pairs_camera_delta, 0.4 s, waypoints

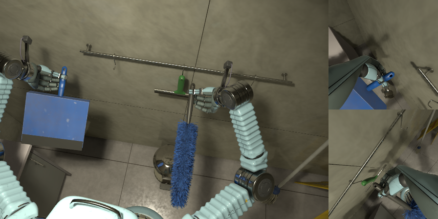R 105 -61 984, -90 -16 40, 37 16 91, 13, tips 16 74 127, 25 103 127, 7 104 127, -11 104 122, -27 122 106. L -381 -122 1009, 86 14 48, 49 0 -87, 15, tips 15 -74 125, 24 -105 127, 7 -107 128, -11 -111 124, -28 -126 106. Camera 2118, 2 -41 -91

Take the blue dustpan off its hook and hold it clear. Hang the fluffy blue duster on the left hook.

R: position x=-99 y=-15 z=+5 rotation rx=-0.1 ry=-0.4 rz=-0.1 grip=-13 thumb thumb_x=+1 thumb_y=+12 thumb_z=-4 index index_x=-1 index_y=-9 index_z=-2 middle middle_x=+0 middle_y=-5 middle_z=-1 ring ring_x=+0 ring_y=-3 ring_z=-1 little little_x=+0 little_y=+0 little_z=+0 | L: position x=-31 y=-3 z=+1 rotation rx=-0.6 ry=-0.4 rz=-0.1 grip=-15 thumb thumb_x=+3 thumb_y=-12 thumb_z=-3 index index_x=-1 index_y=+8 index_z=-2 middle middle_x=+0 middle_y=+6 middle_z=-2 ring ring_x=+0 ring_y=+6 ring_z=-2 little little_x=-1 little_y=-1 little_z=+0
